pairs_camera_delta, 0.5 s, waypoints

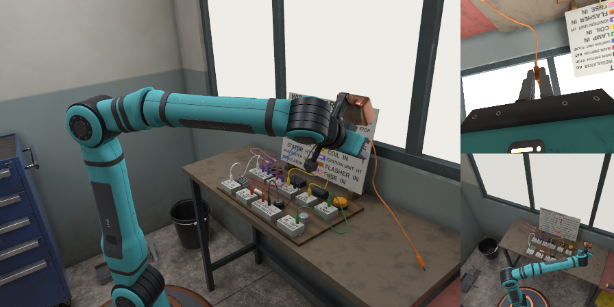R 325 -1 813, 74 30 61, -54 -28 79, 10. Base. Camera 658, -10 -92 -39

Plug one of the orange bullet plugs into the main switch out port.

position x=-128 y=+58 z=+171 rotation rx=-0.1 ry=-0.3 rz=+0.3 grip=-10 | base forward=+0 left=+0 turn_left=+0.0
